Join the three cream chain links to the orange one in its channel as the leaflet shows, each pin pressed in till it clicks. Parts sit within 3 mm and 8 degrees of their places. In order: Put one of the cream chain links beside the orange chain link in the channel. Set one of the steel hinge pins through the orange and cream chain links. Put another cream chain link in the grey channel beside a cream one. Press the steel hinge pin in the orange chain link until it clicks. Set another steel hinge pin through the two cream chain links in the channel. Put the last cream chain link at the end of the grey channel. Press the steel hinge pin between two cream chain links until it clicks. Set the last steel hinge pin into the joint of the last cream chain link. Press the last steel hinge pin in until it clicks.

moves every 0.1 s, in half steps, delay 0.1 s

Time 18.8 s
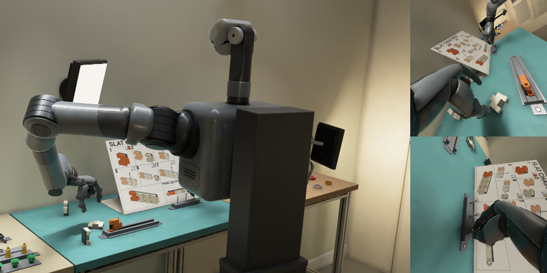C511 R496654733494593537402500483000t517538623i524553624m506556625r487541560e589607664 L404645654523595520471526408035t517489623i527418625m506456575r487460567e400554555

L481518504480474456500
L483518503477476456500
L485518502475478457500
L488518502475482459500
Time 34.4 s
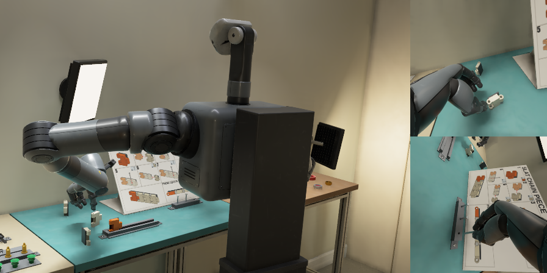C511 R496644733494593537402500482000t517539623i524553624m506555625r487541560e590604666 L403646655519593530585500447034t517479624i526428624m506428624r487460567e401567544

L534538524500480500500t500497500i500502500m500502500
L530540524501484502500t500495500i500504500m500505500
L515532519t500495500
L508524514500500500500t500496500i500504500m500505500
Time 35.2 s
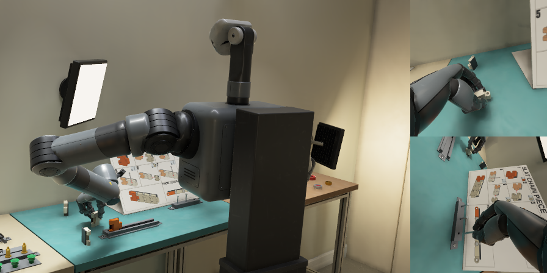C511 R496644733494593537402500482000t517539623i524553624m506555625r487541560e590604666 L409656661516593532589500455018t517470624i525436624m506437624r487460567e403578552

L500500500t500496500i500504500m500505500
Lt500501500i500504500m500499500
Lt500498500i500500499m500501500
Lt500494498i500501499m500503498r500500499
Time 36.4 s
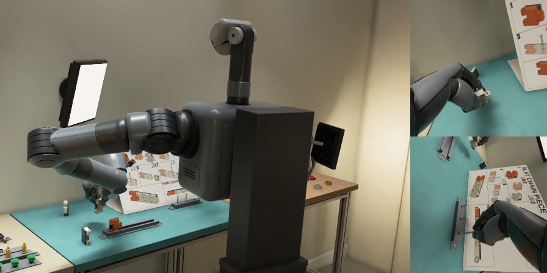C511 R496644733494593537402500482000t517539623i524553624m506555625r487541560e590604666 L421640658503595530581515444013t517468623i525438624m506439625r487460560e401572551

L606484476499530503500e501502497
L602496477499532489500
L579514481496528481500r500499498
L550530487496522477500
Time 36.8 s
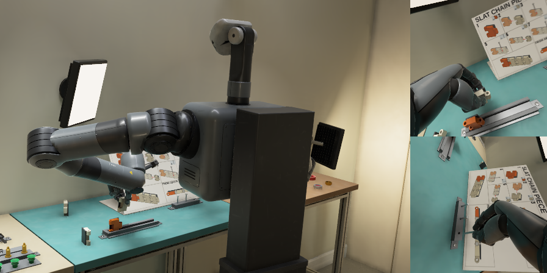C511 R496643733494593537402500482000t517539623i524553624m506555625r487541560e590604666 L441641654516595527568509427013t517468623i525438624m506439625r487458557e402573550

L526538492497516479500
L508536498498510485500
L502522499498504492500
hold
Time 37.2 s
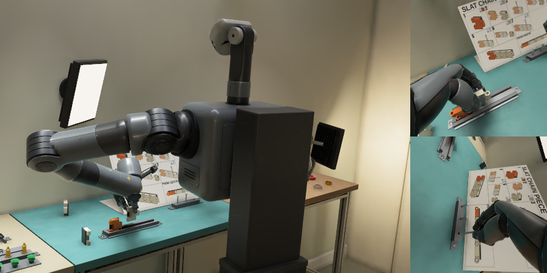C511 R496644733494593537402500482000t517539623i524553624m506555625r487541560e590604666 L443647653526593524564502423013t517468623i525438624m506439625r487458556e402575548

hold
hold
L491506496502502499500
L483514494
L481520495500502500500
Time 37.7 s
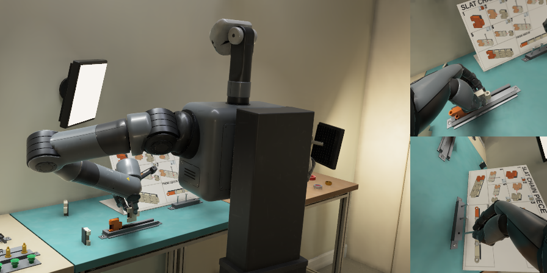C511 R496644733494593537402500482000t517539623i524553624m506555625r487541560e590604666 L442648653527593524563502423013t517468623i525438624m506439625r487458556e402574547

L485522495501502502500
L491522496
L497520499
L500518500
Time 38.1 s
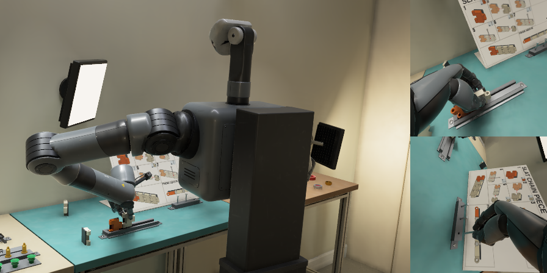C511 R496644733494593537402500482000t517539623i524553624m506555625r487541560e590604666 L439653652527593524563502422013t517468623i525438624m506439625r487458556e403576546

L502516499e500504504
L500510500
hold
hold
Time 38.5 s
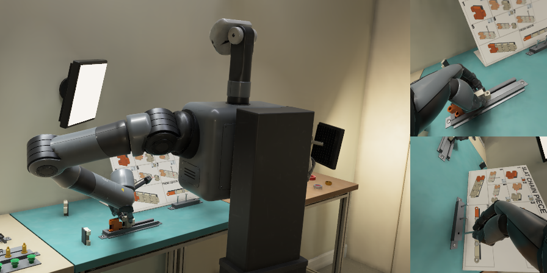C511 R496643733494593537402500482000t517539623i524553624m506555625r487541560e590604666 L439655652527593525563503422013t517468623i525438624m506440624r487458556e403577546

hold
L494504494
L489504488500498500500
L488502486
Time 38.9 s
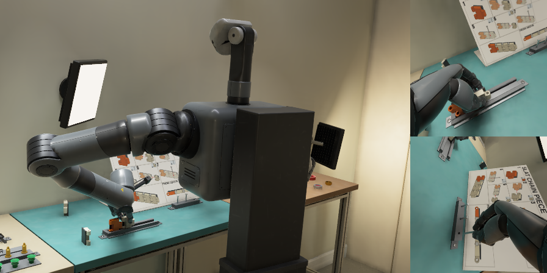C511 R496644733494593537402500482000t517539623i524553624m506555625r487541560e590604666 L438655651527593525563503422013t517468623i525438624m506440624r487458556e403576545

L488502486
L490502490
L492502493
hold
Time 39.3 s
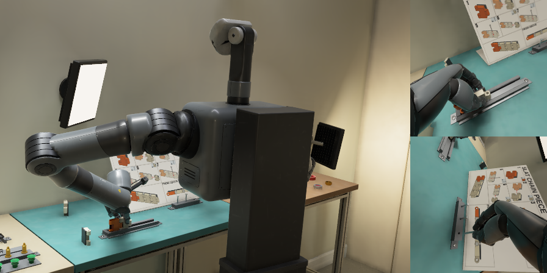C511 R496643733494593537402500482000t517539623i524553624m506555625r487541560e590604666 L436655649527593525563503423013t517468623i525438624m506440624r487458556e403575543

Lt500491497r500499500
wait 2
Lt500495499i500502499m500503499
Lt500500501i500499500m500501500r500501500
Lt500501500m500499500
Lt500501500i500498500m500498500
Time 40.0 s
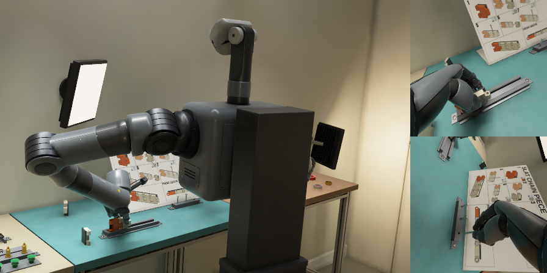C511 R496643733494593537402500482000t517539623i524553624m506555625r487541560e590604666 L436655649526593525563503423015t517470624i525437624m506439625r486458556e403575543

Lt500502499i500498500m500497500
Lt500503500i500497500m500497500
Lt500508500i501492500m500491500r500501504
L500498500r500502506
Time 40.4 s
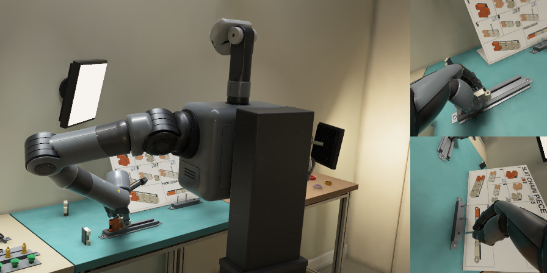C511 R496644733494593537402500482000t517539623i524553624m506555625r487541560e590604666 L436655649526593525563503423022t517473623i525434624m506435625r487458557e403575543

Lm500493500r500502506
Lr500501506
hold
Lr500499503
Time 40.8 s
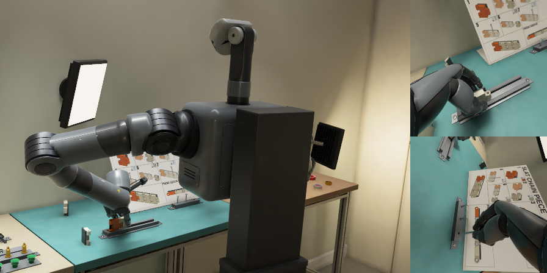C511 R496644733494593537402500482000t517539623i524553624m506555625r487541560e590604666 L436655649526593525563503423033t517478623i526428624m506428625r487460565e403575543

R496488493499498503500
R487468482498496504500 Lr500500501
R475456464497494506500 L500494500
R459452440494490510500 L500488500
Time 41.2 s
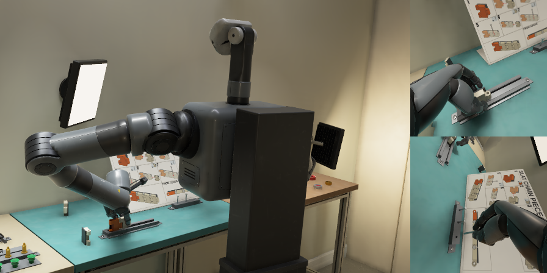C511 R493638729490593535402497480000t517539623i524553624m506555625r487541560e591604666 L436655649526593525563503423034t517478623i526428624m506428625r487460566e403575543

R447460422493486511500 L499480498
R441468416494484510500 L499470498
R438474411494484510500t499504499 L499458498
R438480411492486509500 L497450499500502504500
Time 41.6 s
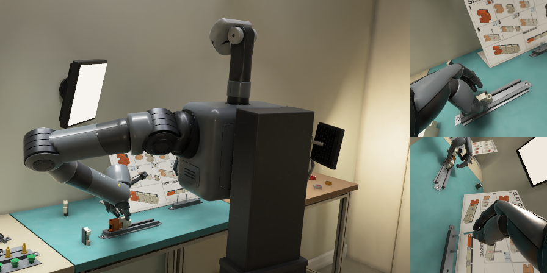C511 R480630711479593529406488469000t517538623i524553624m506555625r487541560e588606665 L436648649526593525563503423034t517478623i526428624m506428625r487460566e402570542

R438486411493486508500 L492448498505508513500
R435490410494486506500 L489452497508514523500
R433492407494484506500 L484450495509522532500
R434494409496486505500 L475442496510530538500
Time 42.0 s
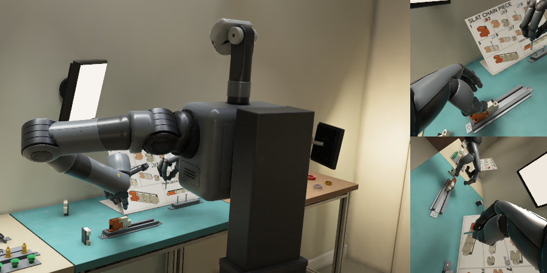C511 R464628688471593521411482459000t517538624i524553624m506555625r487541560e581610664 L432635648511595528550519416034t517478623i526428624m506428625r487460566e402564538

R436496408497486502500 L465436495509536541500
R436498408500486500500e444518490 L460438495504538539500
R436498408502488499500 L452440497500538537500
R434498409504488500500 L443440500496540534500
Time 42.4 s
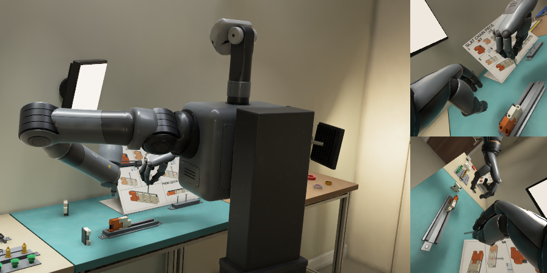C511 R452627670470594519415482451000t517538624i524553624m506555625r487541560e569613662 L423623647493595530521531407034t517478623i526428624m506428625r487460566e405551531

R436500412506488499500 L436446504492542530500
R441504416508490498500 L434456510492540526500
R451506426508492498500 L437466515492536523500
R466508448509494500500 L445478517494530517500
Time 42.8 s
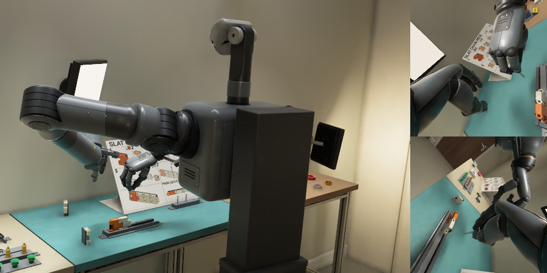C511 R439628652470593522418487444000t517538624i524553624m506555625r487541560e556614660 L409613649482594529486527405034t517478623i526428624m506428625r487460566e407542529

R478510466507496501500 L458488519494526513500e496476525
R483510475504496500500 L461494520493524511500
R485512478504498500500 L459496521493524511500
R488514484504498500500 L462506522494524510500
